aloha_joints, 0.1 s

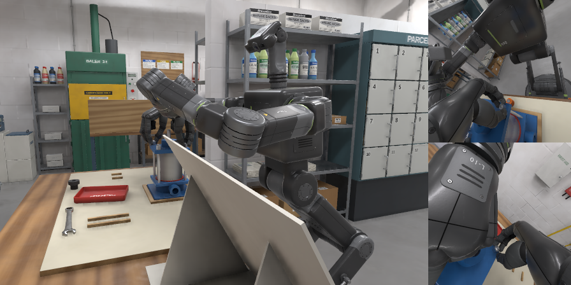R joints 94 31 -72 118 57 -91 68, 478 -46 183, 10 2 -99, 97 23 10, 4, tips 6 37 123, 24 59 126, 6 55 124, -10 41 58, -22 40 53. L joints 88 25 -64 87 126 -100 -69, 395 45 185, -8 -7 -99, 77 63 -11, 8, tips 16 -36 124, 24 -58 125, 6 -59 125, -10 -41 58, -22 -41 52. Torso joints 245. Base. Camera 647 971 343, -35 -92 -16, -93 36 1
[1.541, 0.437, -1.124, 1.520, 2.199, -1.753, -1.203, 0.08, 0.016, -0.036, 0.124, 0.024, -0.058, 0.125, 0.006, -0.059, 0.125, -0.010, -0.041, 0.058, -0.022, -0.041, 0.052, 1.639, 0.544, -1.260, 2.051, 0.986, -1.591, 1.182, 0.05, 0.006, 0.037, 0.123, 0.024, 0.059, 0.126, 0.006, 0.055, 0.124, -0.010, 0.041, 0.058, -0.022, 0.040, 0.053, 0.245, 0.000, 0.000, 0.000]

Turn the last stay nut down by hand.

[1.544, 0.440, -1.126, 1.525, 2.195, -1.748, -1.189, 0.11, 0.016, -0.034, 0.124, 0.023, -0.060, 0.125, 0.006, -0.060, 0.125, -0.010, -0.041, 0.058, -0.021, -0.040, 0.053, 1.639, 0.540, -1.260, 2.049, 0.991, -1.586, 1.175, 0.11, 0.011, 0.033, 0.124, 0.023, 0.061, 0.126, 0.006, 0.059, 0.125, -0.010, 0.041, 0.058, -0.022, 0.040, 0.053, 0.245, 0.000, 0.000, 0.000]
